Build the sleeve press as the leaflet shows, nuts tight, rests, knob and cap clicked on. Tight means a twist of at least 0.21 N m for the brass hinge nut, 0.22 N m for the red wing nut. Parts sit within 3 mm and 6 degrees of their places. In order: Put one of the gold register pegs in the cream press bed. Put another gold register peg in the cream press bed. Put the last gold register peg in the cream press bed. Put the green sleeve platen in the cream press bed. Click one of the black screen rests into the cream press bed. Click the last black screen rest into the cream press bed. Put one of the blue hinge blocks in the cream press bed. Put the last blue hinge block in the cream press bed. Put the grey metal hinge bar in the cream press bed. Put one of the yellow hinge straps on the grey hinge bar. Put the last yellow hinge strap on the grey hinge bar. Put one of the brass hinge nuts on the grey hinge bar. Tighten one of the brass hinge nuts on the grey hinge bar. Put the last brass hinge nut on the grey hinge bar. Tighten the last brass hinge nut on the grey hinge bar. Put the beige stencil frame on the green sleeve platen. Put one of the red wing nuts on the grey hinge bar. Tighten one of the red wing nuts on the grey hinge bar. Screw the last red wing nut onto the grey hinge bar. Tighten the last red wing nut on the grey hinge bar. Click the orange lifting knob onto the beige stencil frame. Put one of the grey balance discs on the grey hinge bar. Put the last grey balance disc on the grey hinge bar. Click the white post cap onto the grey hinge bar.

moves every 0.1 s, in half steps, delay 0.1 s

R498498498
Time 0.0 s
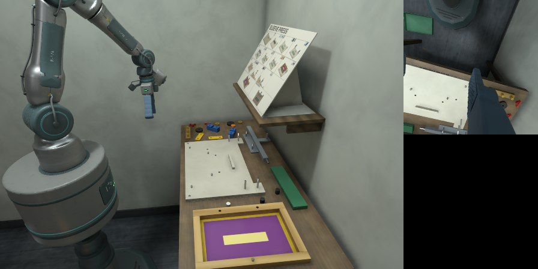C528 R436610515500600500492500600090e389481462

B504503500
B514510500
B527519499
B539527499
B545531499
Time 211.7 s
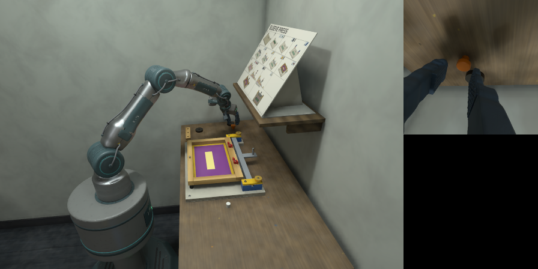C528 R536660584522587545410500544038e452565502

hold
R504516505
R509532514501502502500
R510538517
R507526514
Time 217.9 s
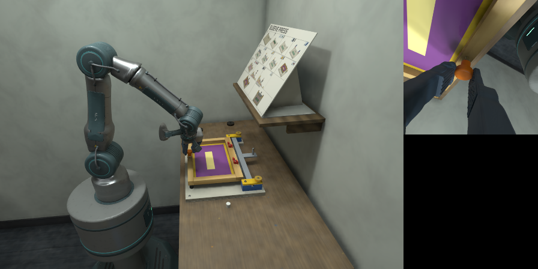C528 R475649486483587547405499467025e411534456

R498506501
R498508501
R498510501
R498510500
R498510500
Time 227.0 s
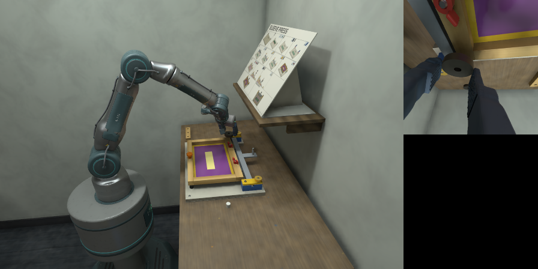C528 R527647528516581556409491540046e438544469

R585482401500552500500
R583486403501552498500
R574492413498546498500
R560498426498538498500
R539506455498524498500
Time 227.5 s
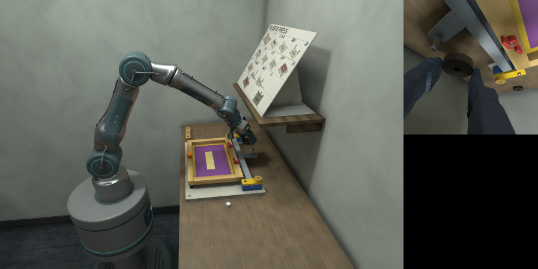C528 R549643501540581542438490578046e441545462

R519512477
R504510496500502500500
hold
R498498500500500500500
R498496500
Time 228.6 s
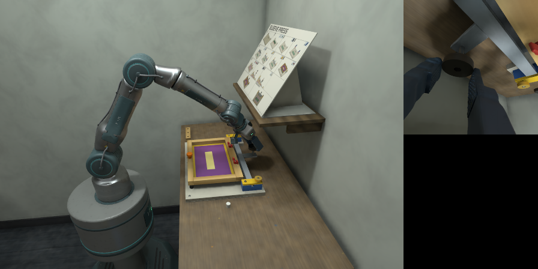C528 R554647497543581539444491582046e443546462

R498508500
R498508500
R498508500
R498508500
R498508500
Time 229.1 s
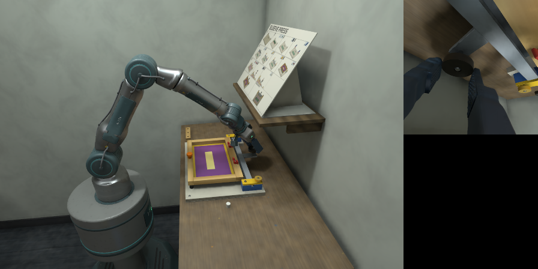C528 R554650497543581539444491582046e445547462

R498508500
R498510500
R498510500
R498510500
R498508500
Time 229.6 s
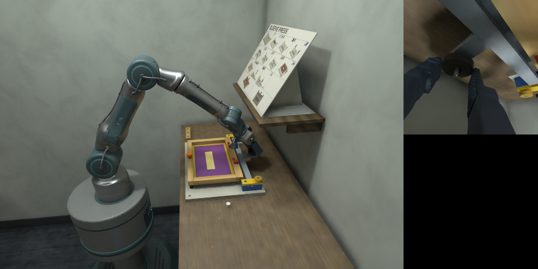C528 R554653497543581539444491582046e446548462

R498508500
R498508500
R498506500
hold
R498496500
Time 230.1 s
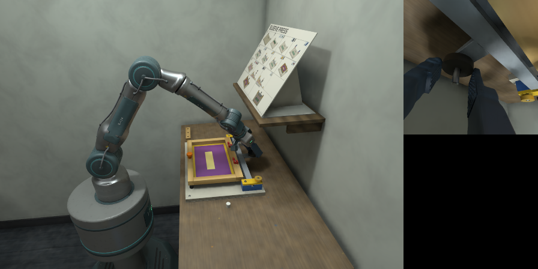C528 R554656497544581539444491582046e447549463

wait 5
R498496500500500500511
hold
R498494502
R494492502
R488482495
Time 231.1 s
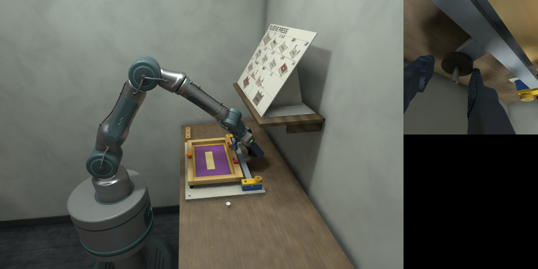C528 R553655497543581539444491582057e447548463

R481468487
R477456492498496498500
R476454508498492496500
R476456543498484496500
R477460578498476494500
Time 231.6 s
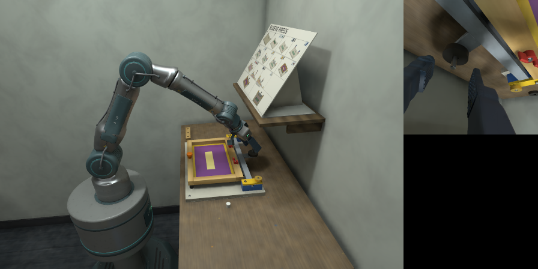C528 R549646497543581540441493580057e441545462

R477472607498470494500
R476486618501470494500
R476498622504470495500
R476508621504472495500
R477516621505472498500
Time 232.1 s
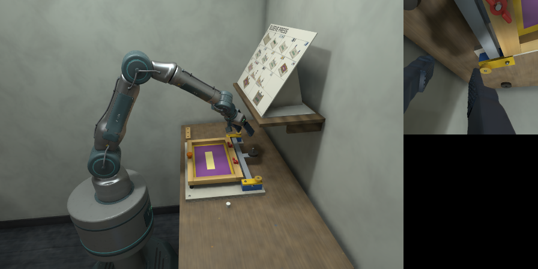C528 R542643529535579551421496561057e440545471

R477520619505472498500
R479524618507472499500
R478526617506474501500
R480528616506474500500
R480530617506476502500
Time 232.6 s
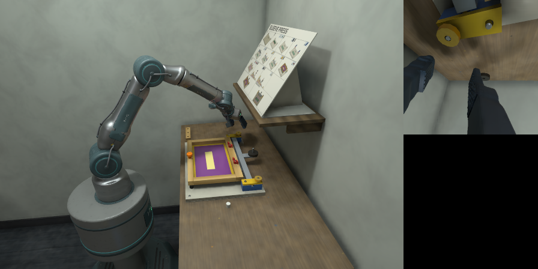C528 R537649557523577559409495542057e446551481

R482530615506478501500
R481530614506478501500
R483530613506480501500
R486528607504484500500
R492522586504490500500
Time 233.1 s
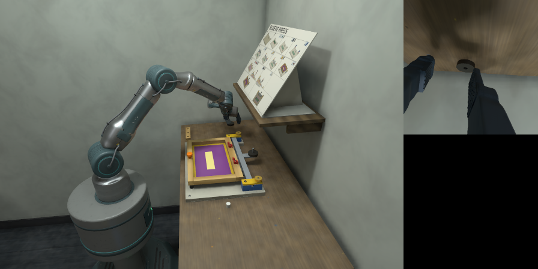C528 R532658590509575565403492522057e456566499

R495514562504494500500
R498506530
R499498510502498500500
hold
R500496496
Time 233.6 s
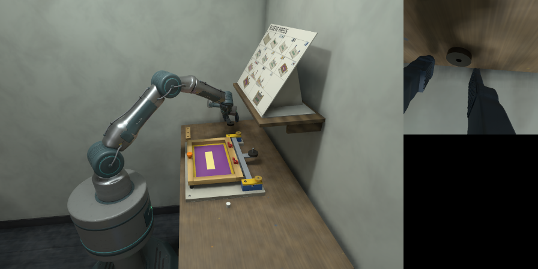C528 R532660598507574567402492519057e457571504

R500502498
R501514508
R503528520502502500500
R501532524
R499526520
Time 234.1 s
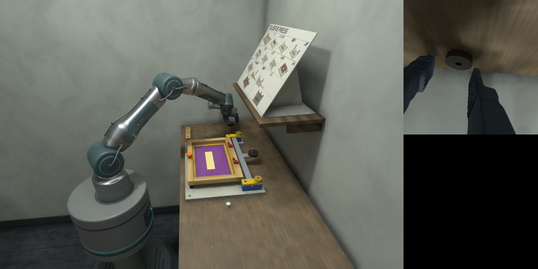C528 R532666602507574567402491519057e459575506

R500510512
R501504506
R502498500
hold
R500496498500500500484
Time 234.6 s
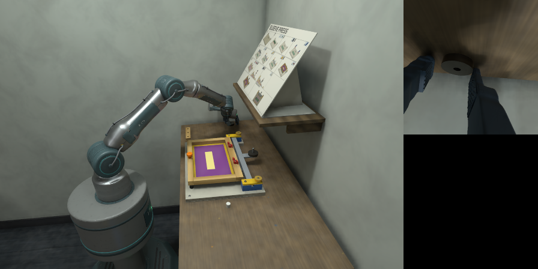C528 R533668604507574567402492519057e460578508

hold
hold
hold
R497496496500500500496
hold
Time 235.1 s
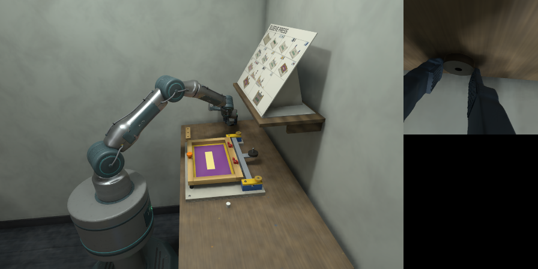C528 R533668604507574567402492519044e460578508

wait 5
R497494496
hold
hold
hold
R499482496
R500468488500504500500
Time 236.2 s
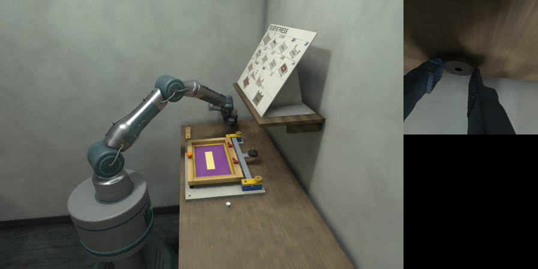C528 R533668603507574567402491519044e460577507

R505456461500512500500
R510454431500516498500
R515452403500520500500
R517454388500520500500
R519456380500520500500
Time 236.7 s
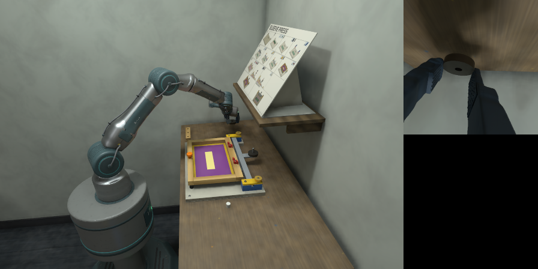C528 R536656585516574566406491533044e455564496

R519460379498520501500
R517462379498520501500
R516466377498518501500
R518468375500518500500
R519472374500516500500
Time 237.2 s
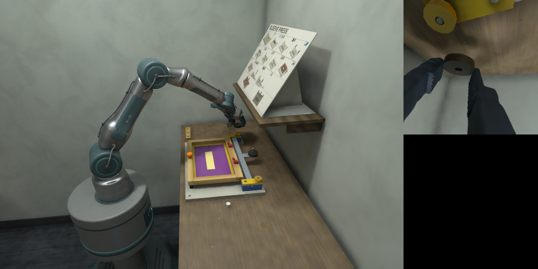C528 R541648557526574562412491547044e449554483

R520476375499516498500
R520480374497516499500
R519482373498514501500
R518486373500512500500
R521490373500512500500
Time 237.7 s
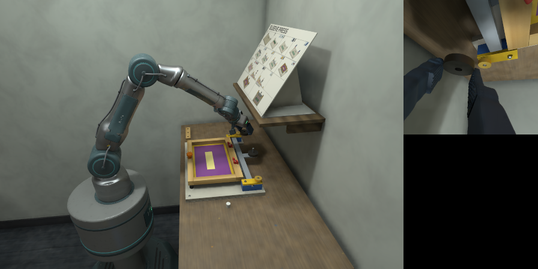C528 R547643522535573558420491560044e444547467

R521494377499512498500
R519496390497508500500
R516498410497506500500
R510508444
R503514473500502500500
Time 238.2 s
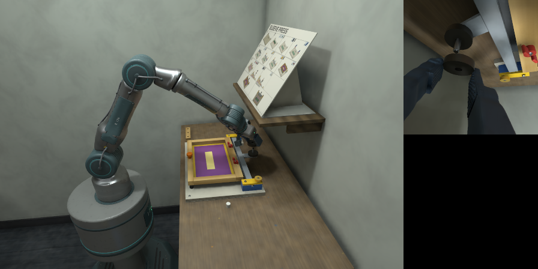C528 R552643496539574555424492565044e444547458

R499512493
hold
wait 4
R498498501
R500498503
hold
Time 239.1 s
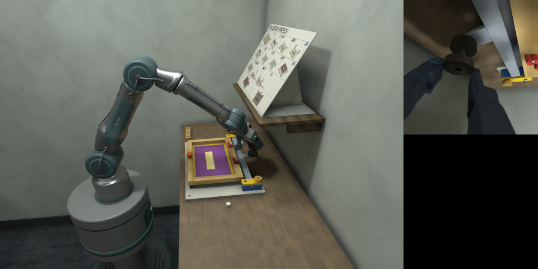C528 R552645496539574555425491565044e445547458

hold
R497496500
hold
R496498501
R496500501
R496504501
R497508500
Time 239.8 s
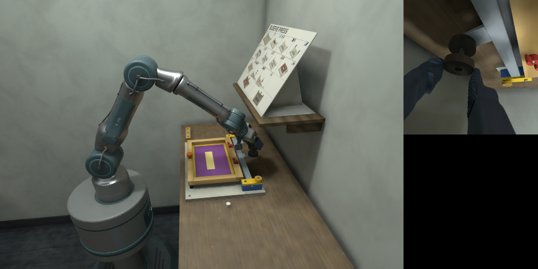C528 R552646496539574555425491565044e445547458

R497510500
R497510500
R497508500
R497508500
R497508500
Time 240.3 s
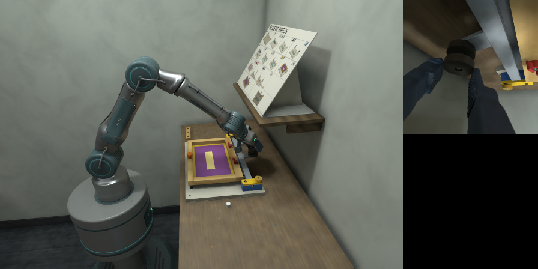C528 R552649496539574555425491565044e447548458

R497508500
R497508500
R497508500
R497508500
R497506500
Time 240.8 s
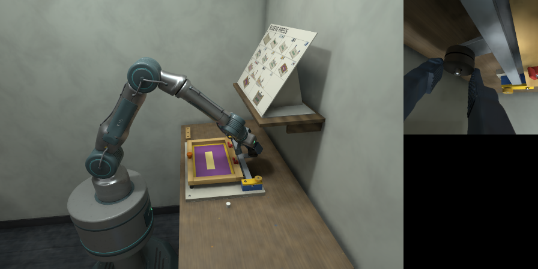C528 R552652496539574555425491565044e448549458

hold
hold
R497496500
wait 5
R497498500500500500514
hold
R496496501
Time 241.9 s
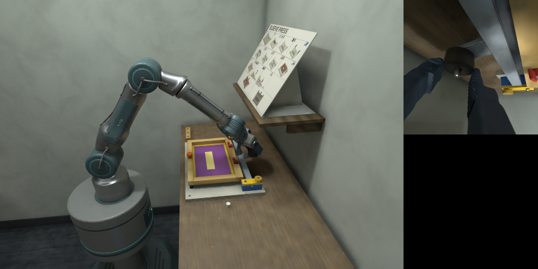C528 R552652496539574555425491565058e448549458

R493494501
R488484492
R482472479499502498500
R476462460500502497500
R471462446499502496471
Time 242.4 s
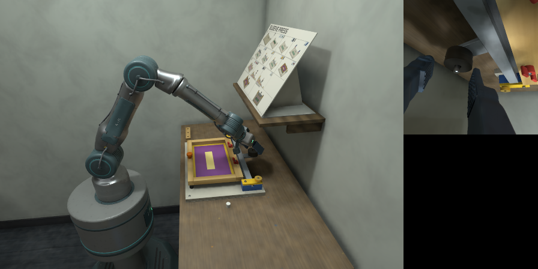C528 R549649494540574554425492566058e445547457

R465472422500502494500
R457484404499502494500
R454496393499502494500
R454502392498502495500
R452512393499500496500
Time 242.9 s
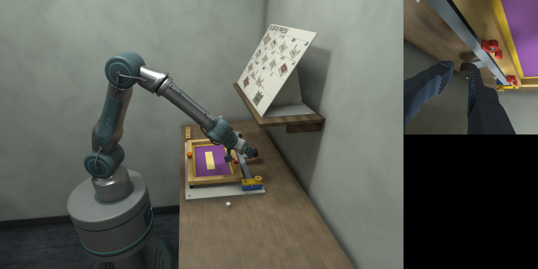C528 R538644468545571553426497567029e434541448

R449518394498500496500
R449526396499500496500
R449530398
R447536401499498498500
R447540404
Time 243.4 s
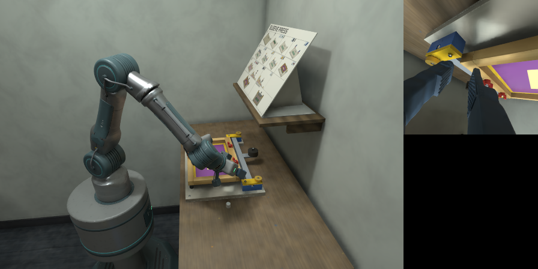C528 R527650444547570554426499567029e431542440

R447544408499498498500
R451544415499498498500
R458538431
R470528452
R485514476
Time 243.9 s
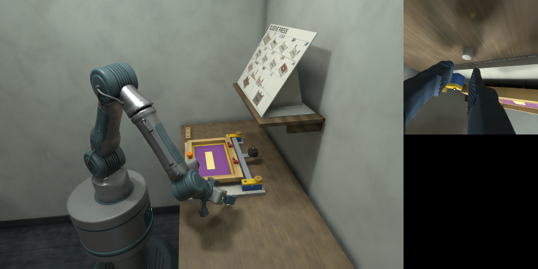C528 R515661422548569555425500566029e432546426

R493504492
hold
hold
R509510513
R520524523
R521528527
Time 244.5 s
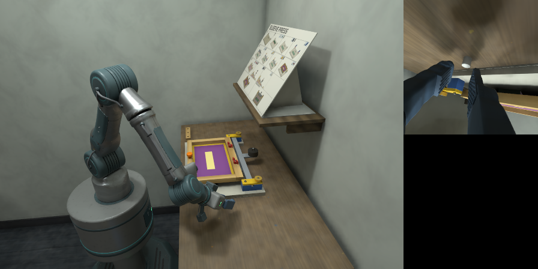C528 R515663421547569554425500566029e433547424

R514520520
R509510511
R505504506
R503500503
hold
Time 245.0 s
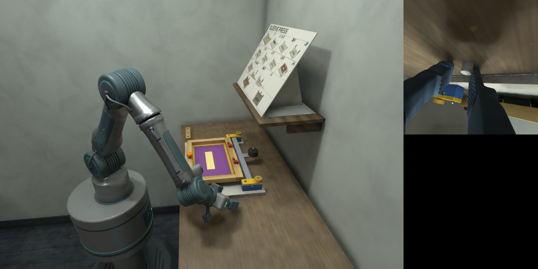C528 R519668425547569554425500566029e438549424

R498498501497500500478
hold
R499498501500500500500
hold
hold
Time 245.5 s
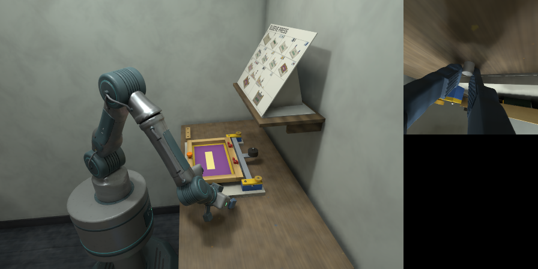C528 R519668425547570554425501566015e438549424

hold
R501476501500504500500
R508454506499512501500
R528432523497524503500
R550424542495534504500
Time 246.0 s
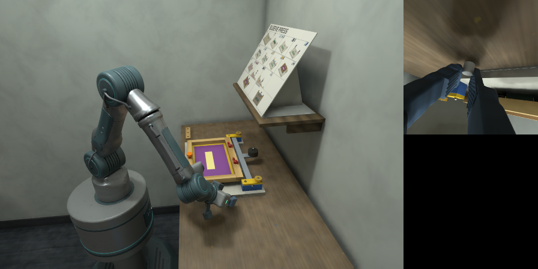C528 R521662425550570551428500570015e434545429

R568426557497540506500
R574432562497542506500
R575442567498542504500
R570450568498542504500
R562460566497540503500
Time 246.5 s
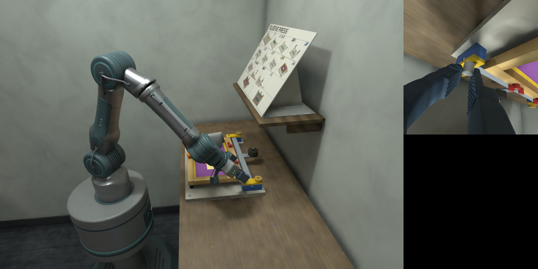C528 R538646441560575529458499591015e427539446

R553466559498536500500
R541474551500530500500
R532482542500526500500
R525486534500522498500
R520488531500520498500
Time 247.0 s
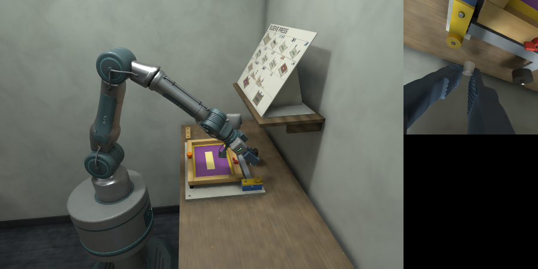C528 R550640453564576511483500599015e428539453

R516490527502518500500
R514492523502516500500
R513494523500516498500
R512494523500516498500
R512494525500516498500
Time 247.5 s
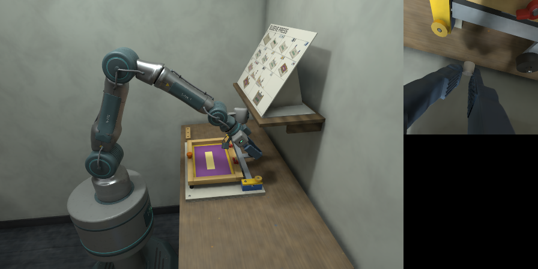C528 R554638460566576501499500600015e430539457

R512494525500518498500
R511496529500520498500
R515496535500524498500
R515498543500532496500
R516500552499540494500
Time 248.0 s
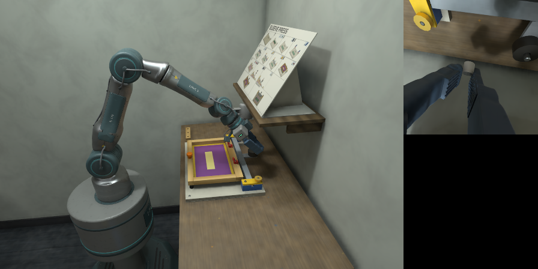C528 R558637468566575490515500599015e434541463

R511506565499548490500
R551512552493554492500
R494516570497552490500
R486518557498544494500
R485520534499528496500
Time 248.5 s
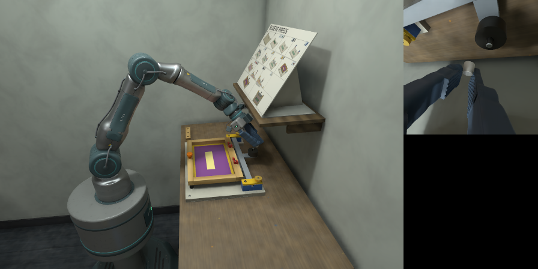C528 R560641486559570460558499582015e445550480

R491520513501514497500
R496512500
hold
hold
hold
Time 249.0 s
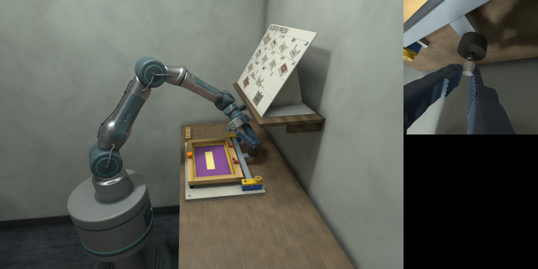C528 R558644489556569454565497576015e447552483

hold
hold
R500498496
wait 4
R497500497
R495504498
R496508500
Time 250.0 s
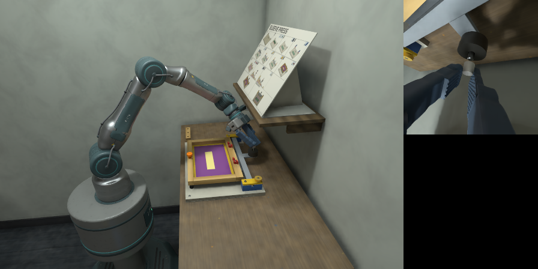C528 R559645489556569454565497576015e447552483

R497510499
R499510498
R499510498
R497508499
R497508499
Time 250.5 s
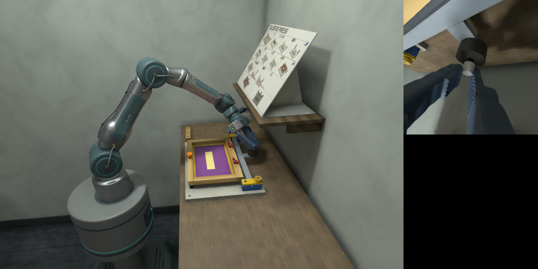C528 R558648489556569454565497576015e448553483

hold
hold
R492506497501500502500
R488510497
R483516496
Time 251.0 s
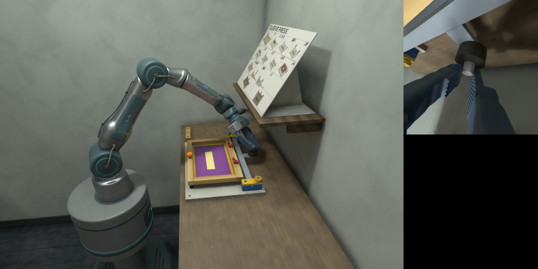C528 R558649489556569455565497576015e449554483

R479522495
R477524495
R475526495
R474526495
R476524496
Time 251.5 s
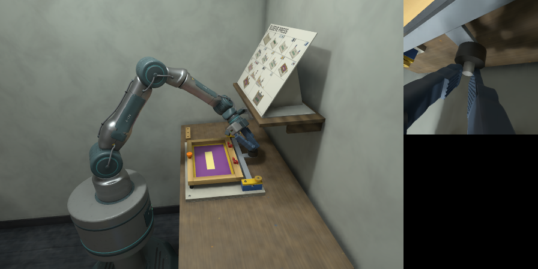C528 R558649489558568455564495576015e448553483

R483518496
R489510496
R495502497
R501496496
R501494497
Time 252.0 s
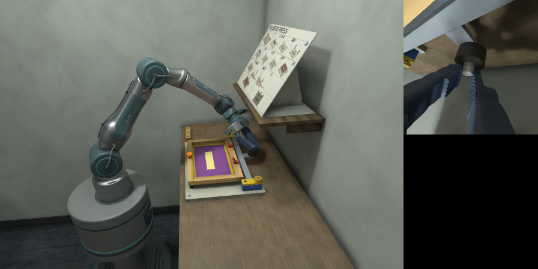C528 R558649489556570455565497576015e448553483

hold
hold
R499496498500500500514
R497496499
R498496501
R497496503
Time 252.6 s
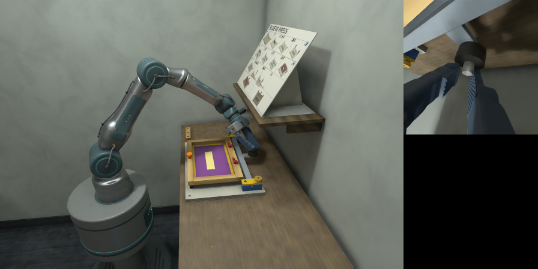C528 R558649489555570455565498576028e449554483

R488484509
R476470514500500500512
R461464515
R446468512
R423466508
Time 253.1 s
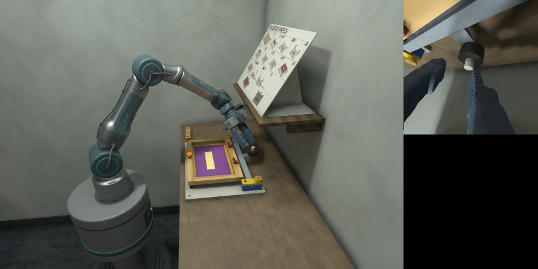C528 R553644493555570455565498576041e445551483

R398462506
R386454507
R389452508
R410458506
R437468504
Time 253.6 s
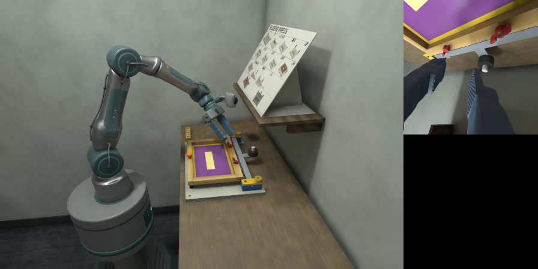C528 R527633495556570455565497576041e425540479

R468480501
hold
hold
hold
R497498499
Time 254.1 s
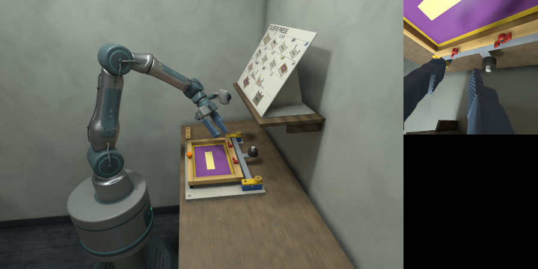C528 R522630495555570455565498576041e419538476

hold
hold
hold
hold
hold
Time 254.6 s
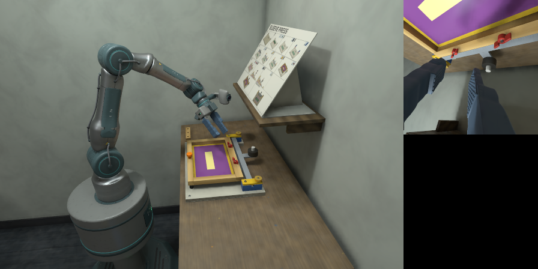C528 R521630496555570455565498576041e419538476

hold
hold
hold
hold
hold
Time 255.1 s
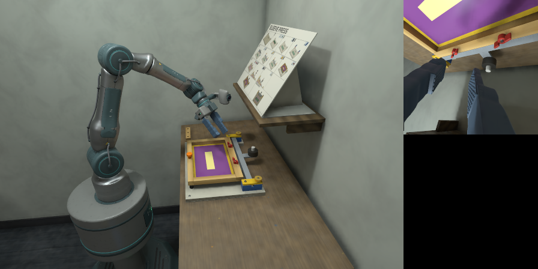C528 R521630496555570455565498576041e419538476

done
